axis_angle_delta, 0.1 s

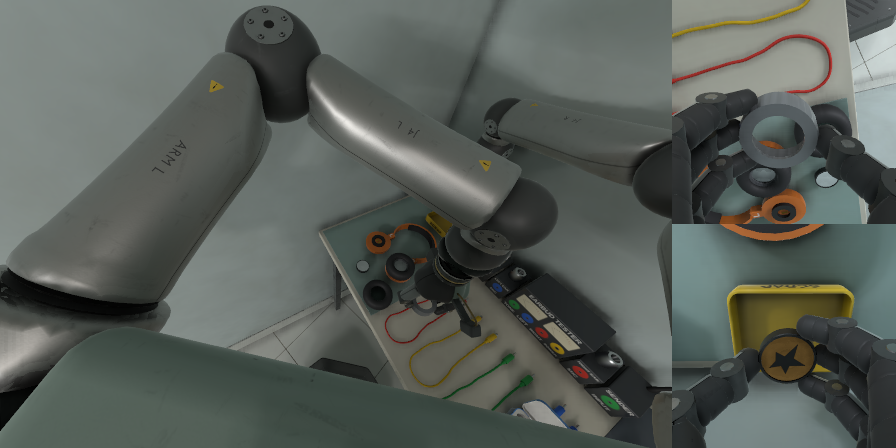R 662 -264 84, -1 0 -100, 75 66 0, 34, tips 0 -24 145, 23 17 145, 0 27 148, -23 16 145. L 328 -139 142, 0 1 -100, -32 95 1, 46, tips 0 29 144, 23 -26 146, 0 -35 147, -23 -25 146. Base. Camera 130 12 626, 60 12 -79, 19 -98 0

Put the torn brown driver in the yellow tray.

right position: 0.5 -0.7 0.1; rotation: -0.06 -0.09 -0.99 5.5; gripper: 1.9; thumb: 0.0 1.1 -0.4; index: 0.0 -0.1 0.0; middle: 0.0 -1.7 -0.5; ring: 0.0 0.0 0.0
left position: 0.0 0.0 0.0; gripper: 3.2; thumb: 0.0 -3.6 -1.7; index: 0.0 1.8 -0.5; middle: 0.0 3.0 -0.9; ring: 0.0 1.4 -0.4
base: 0.0 0.0 0.0
